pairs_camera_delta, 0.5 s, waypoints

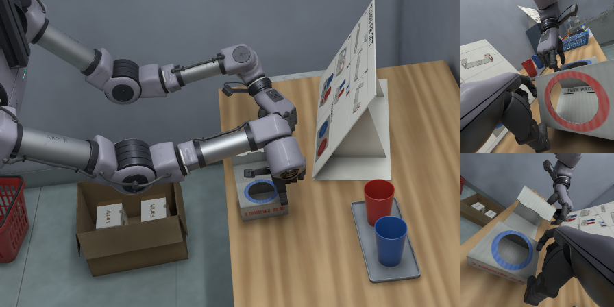R 127 89 1708, 12 75 65, 5 -66 75, 34, tips 16 13 111, 24 80 112, 5 44 74, -11 40 66, -27 37 59. L 123 -28 1846, 15 93 33, -61 -18 77, 34, tips 15 -12 111, 24 -80 112, 5 -43 74, -11 -40 66, -27 -38 59. Base. Camera 1253, -12 -75 -66

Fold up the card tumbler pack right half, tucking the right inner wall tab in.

R: position x=-2 y=+7 z=+5 rotation rx=-1.0 ry=+0.2 rz=+0.2 grip=+4 thumb thumb_x=-1 thumb_y=+0 thumb_z=+0 index index_x=+1 index_y=+8 index_z=+3 middle middle_x=+0 middle_y=+0 middle_z=+0 ring ring_x=+0 ring_y=+0 ring_z=-1 little little_x=+0 little_y=+1 little_z=+0 | L: position x=-1 y=+6 z=+37 rotation rx=+0.7 ry=-0.6 rz=-0.1 grip=-2 thumb thumb_x=+2 thumb_y=-2 thumb_z=-1 index index_x=+0 index_y=+0 index_z=+1 middle middle_x=+0 middle_y=+0 middle_z=+0 ring ring_x=+0 ring_y=+0 ring_z=+0 little little_x=+0 little_y=+0 little_z=-1 | base forward=+0 left=+0 turn_left=+0.0
